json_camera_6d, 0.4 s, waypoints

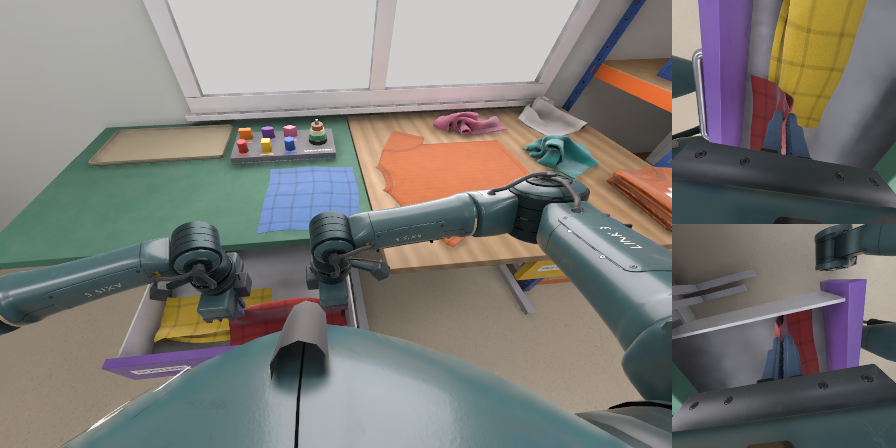R -9 156 528, -1 66 75, 11 75 -65, 3. L -200 173 515, -1 66 75, -10 -75 66, 7. Base. Head -6 49. Camera 1244, 0 -66 -75
{"right": {"position": [-0.009, 0.156, 0.528], "rotation": [0.994, -0.075, 0.076, 0.107, 0.751, -0.651], "gripper": 0.003}, "left": {"position": [-0.200, 0.173, 0.515], "rotation": [-0.995, 0.068, -0.069, -0.097, -0.747, 0.658], "gripper": 0.007}, "base": [0.000, 0.000, 0.000], "head": [-0.100, 0.849]}

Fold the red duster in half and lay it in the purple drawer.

{"right": {"position": [-0.011, 0.155, 0.545], "rotation": [0.994, -0.075, 0.077, 0.107, 0.752, -0.651], "gripper": 0.006}, "left": {"position": [-0.202, 0.172, 0.532], "rotation": [-0.995, 0.077, -0.071, -0.104, -0.749, 0.655], "gripper": 0.007}, "base": [0.000, 0.000, 0.000], "head": [-0.099, 0.849]}
